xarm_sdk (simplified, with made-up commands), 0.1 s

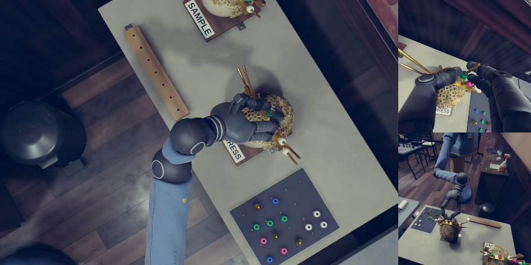R 736 -918 306, 27 -74 -62, -74 -57 36, 10, tips 0 -18 177, 15 13 177, -15 17 178. Base. Camera 575 -757 1520, 9 1 -100, -2 -100 -1
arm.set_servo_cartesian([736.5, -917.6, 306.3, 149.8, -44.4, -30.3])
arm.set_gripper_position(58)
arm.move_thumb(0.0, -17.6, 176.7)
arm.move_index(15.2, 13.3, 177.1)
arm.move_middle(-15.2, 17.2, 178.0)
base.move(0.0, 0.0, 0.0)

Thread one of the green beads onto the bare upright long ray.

arm.set_servo_cartesian([736.7, -916.9, 285.6, 149.8, -44.4, -30.3])
arm.set_gripper_position(0)
arm.move_thumb(0.0, -14.8, 175.6)
arm.move_index(15.2, 13.0, 177.5)
arm.move_middle(-15.2, 12.2, 176.9)
